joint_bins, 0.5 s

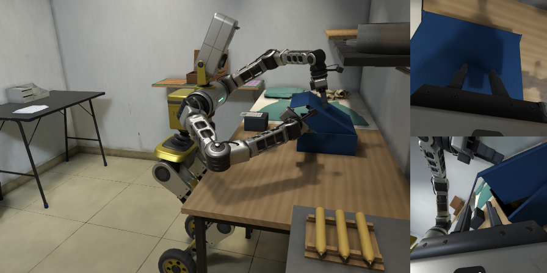R joints 63 51 -60 100 -26 47 -35, 452 -50 931, 0 100 0, 75 0 -66, 34. L joints 122 15 -110 65 111 -83 46, 567 87 945, 26 0 -97, 0 -100 0, 49. Torso joints 215. Base. Camera 526 -1364 1307, -32 88 -34, 94 33 -4

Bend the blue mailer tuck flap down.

128 127 128 128 128 128 128 78 128 128 128 128 128 128 128 113 128 128 128 128
